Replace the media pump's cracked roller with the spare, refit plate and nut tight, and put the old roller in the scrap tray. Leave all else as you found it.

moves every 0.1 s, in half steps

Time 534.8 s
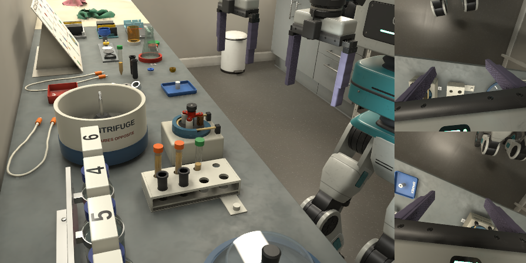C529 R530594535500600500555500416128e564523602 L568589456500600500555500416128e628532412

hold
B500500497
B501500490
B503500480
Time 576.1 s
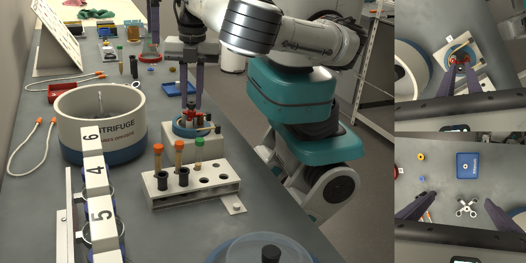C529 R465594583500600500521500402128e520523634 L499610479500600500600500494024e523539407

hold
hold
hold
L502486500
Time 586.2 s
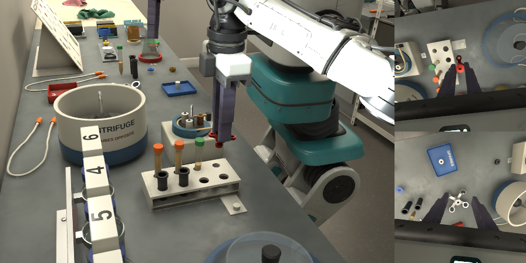C529 R465592575494595469490469406060e527534643 L515597418500600500530500404021e574555380

R497482460458536495500
R496476458455536492500
R496472456452532489500
R494472458451530485500
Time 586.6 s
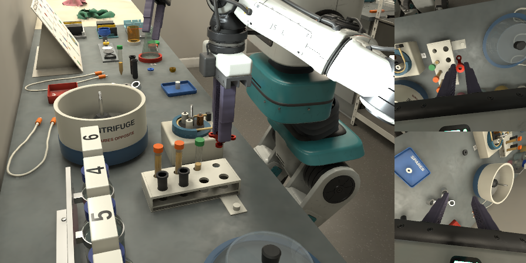C529 R464587566487580442465441427060e532549649 L515597418500600500530500404021e574555380

R493474461453526482500
R493478463455520484500e500590502 Le500500498
R495486460459512483500e490602492
R496494456465502483500e475598481
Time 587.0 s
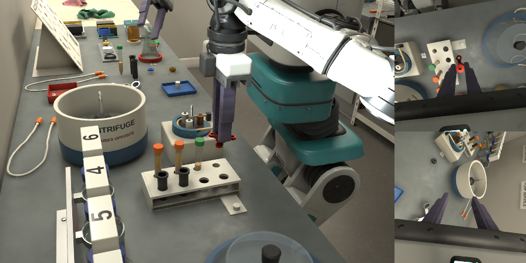C529 R463582558485561422448428454060e532569649 L515597418500600500530500404021e574555380

R497502451474496485500e463584472
R501506440478490487500e452576462
R508504426483482488500e442568454
R513500415486478491500
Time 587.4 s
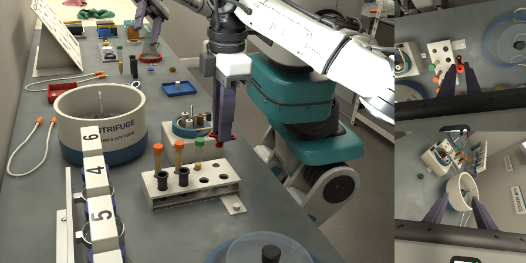C529 R463583544498544410441427465060e521586641 L515597418500600500530500404021e574555380

R521496405490474494500
R531494396495470495500
R542490390500468498500e418514422
R550488390504466501500e420496420 Le502494500
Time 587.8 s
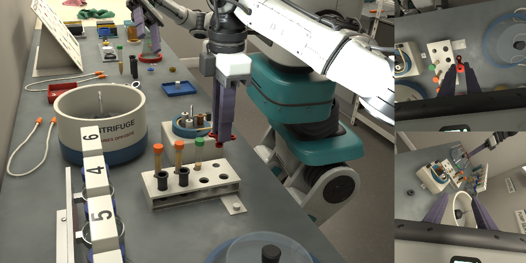C529 R470582521520540411447428456060e504593625 L515597418500600500530500404021e574555380

R560488394507464504500e422484413 L500500500
R565490399512464507500e426472410
R570496406517464512500e432458409
R575502415523466517500e439446407
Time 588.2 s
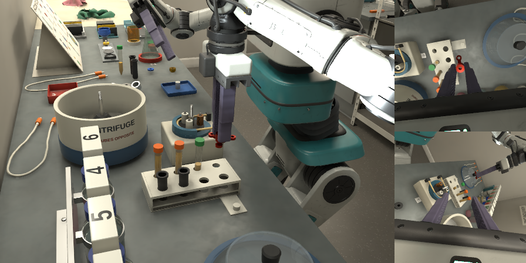C529 R482580501539548421463430439060e487587605 L515597418500600500530500404021e574554380

R574510427525470521500e450438409
R568516441528472522500e459428413
R560522451528474524500e470428415
R553528461529476528500e480424421
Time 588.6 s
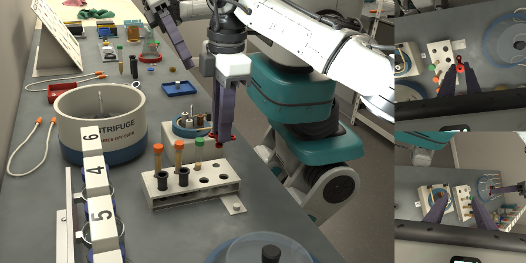C529 R499583484546571447494443418060e478572585 L515597418500600500530500404021e574554380

R545532471530480530500e489422425
R534532480530484530500e496426431 Le502500500
R524532486527486529500e504430437
R515532494527490529500e510434444
